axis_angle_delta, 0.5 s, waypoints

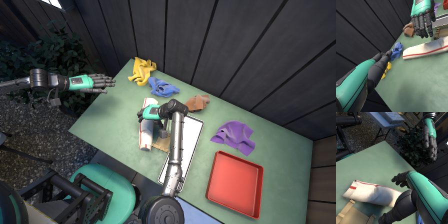R 525 -205 877, -2 0 -100, -15 99 1, 93, tips 15 -7 124, 21 101 125, 4 101 125, -13 102 122, -28 101 104. L 516 87 918, 13 -11 -99, -81 56 -17, 30, tips 56 -104 74, 27 -143 97, 4 -154 102, -17 -145 97, -40 -123 85. Base. Camera 308 -365 1560, 41 15 -90, 45 -89 5

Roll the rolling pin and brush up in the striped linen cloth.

right position: 1.8 3.7 -3.2; rotation: -0.02 -0.06 1.00 11.5; thumb: 0.0 0.0 0.0; index: 0.0 0.0 0.0; middle: 0.0 0.0 0.0; ring: 0.0 0.0 0.0; little: 0.0 0.0 0.0
left position: 0.0 0.0 0.0; gripper: 3.0; thumb: 0.0 0.0 0.0; index: 0.0 0.0 0.0; middle: 0.0 0.0 0.0; ring: 0.0 0.0 0.0; little: 0.0 0.1 0.1
base: 0.0 0.0 0.0
